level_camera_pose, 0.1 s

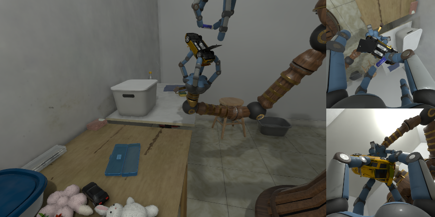R 168 39 713, 13 -92 -37, 93 24 -27, 76, tips 0 -52 175, 51 -9 177, -10 43 174, -44 6 176. L 176 -83 693, -21 88 42, -96 -11 -24, 44, tips 0 31 178, 115 0 177, 0 -33 178, -116 0 177. Camera 433, -1 35 94, 100 4 0
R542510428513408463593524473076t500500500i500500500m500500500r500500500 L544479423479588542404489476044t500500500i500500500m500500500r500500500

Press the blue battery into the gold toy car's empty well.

R542510428513408463593524473061t498526491i451529470m532459476r542473473 L543480424476586545405471506029t500490495m500516493
